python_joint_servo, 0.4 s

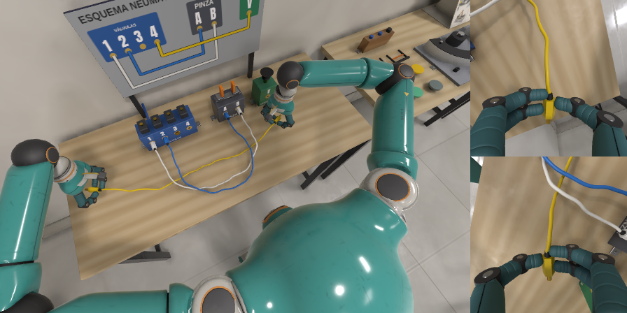R joints 106 74 -66 115 100 -93 42, 457 -200 93, 1 0 -100, 91 41 1, 9, tips 0 -15 129, 12 9 131, -12 13 129. L joints 111 93 -78 91 103 -95 -8, 506 425 132, -1 3 -100, -85 53 3, 10, tips 0 16 130, 12 -9 132, -12 -14 130. Torso joints 403. Base. Camera 142 151 768, 36 -21 -91, -50 -87 0
right.servo_j([1.848, 1.296, -1.156, 2.010, 1.749, -1.624, 0.732])
right.gripper.move(0.009)
right.move_thumb(0.000, -0.015, 0.129)
right.move_index(0.012, 0.009, 0.131)
right.move_middle(-0.012, 0.013, 0.129)
left.servo_j([1.941, 1.615, -1.358, 1.586, 1.794, -1.665, -0.134])
left.gripper.move(0.010)
left.move_thumb(0.000, 0.016, 0.130)
left.move_index(0.012, -0.009, 0.132)
left.move_middle(-0.012, -0.014, 0.130)
torso.move(0.403)
base.move(0.000, 0.000, 0.000)

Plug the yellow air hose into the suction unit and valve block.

right.servo_j([1.902, 1.318, -1.140, 1.932, 1.804, -1.688, 0.393])
right.gripper.move(0.000)
right.move_thumb(0.000, -0.002, 0.121)
right.move_index(0.012, -0.003, 0.123)
right.move_middle(-0.012, 0.003, 0.125)
left.servo_j([1.968, 1.448, -1.315, 1.693, 1.790, -1.691, -0.114])
left.gripper.move(0.000)
left.move_thumb(0.000, 0.011, 0.127)
left.move_index(0.012, -0.004, 0.129)
left.move_middle(-0.012, -0.010, 0.129)
